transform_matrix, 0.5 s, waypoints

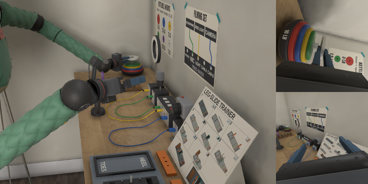R 563 -586 373, 83 56 -7, 55 -77 31, 110. L 878 652 112, 87 49 2, -1 -1 100, 11. Base. Camera 292 -1665 738, 26 91 -34, 96 -28 -1
right matrix: -0.119 0.551 0.826 0.563 0.300 -0.773 0.559 -0.586 0.946 0.315 -0.073 0.373; gripper: 0.110
left matrix: -0.487 -0.012 0.873 0.878 0.873 -0.012 0.487 0.652 0.005 1.000 0.016 0.112; gripper: 0.011
base: 0.000 0.000 0.000

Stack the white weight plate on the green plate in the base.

right matrix: -0.120 0.551 0.826 0.563 0.299 -0.773 0.559 -0.586 0.947 0.314 -0.072 0.372
left matrix: -0.487 -0.013 0.873 0.878 0.873 -0.012 0.487 0.651 0.004 1.000 0.017 0.100; gripper: 0.000
base: 0.000 0.000 -0.001
